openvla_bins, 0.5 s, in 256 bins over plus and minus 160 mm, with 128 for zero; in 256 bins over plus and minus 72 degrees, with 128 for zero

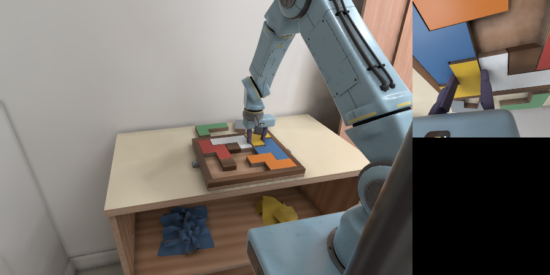R 158 8 885, 0 87 49, -97 12 -21, 43. Base. Camera 486, 0 -87 -49

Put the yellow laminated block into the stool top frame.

128 128 128 128 128 128 211 128 128 128
